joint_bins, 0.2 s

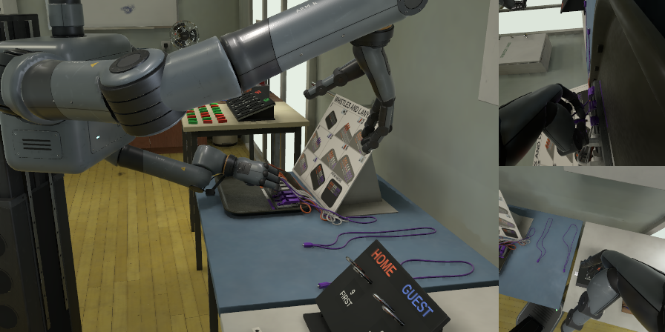R joints 80 49 -44 57 -88 107 -152, 589 -138 385, -62 24 -75, 78 15 -61, 96, tips 17 -13 122, 29 106 123, 6 107 125, -18 107 121. L joints -42 24 4 113 -23 6 -9, 410 443 46, 68 53 -50, -71 65 -28, 0, tips 17 -34 108, 25 -55 110, 6 -44 68, -13 -42 61. Torso joints 657. Base. Camera 597 -975 558, -18 94 -30, 98 18 -1

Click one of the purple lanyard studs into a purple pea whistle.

128 128 128 128 128 128 128 255 128 128 128 128 128 128 128 128 128 128 128 128 128 129 127 128 128 126 128 0 128 128 128 128 128 128 128 128 128 128 128 128 128 128 128 128
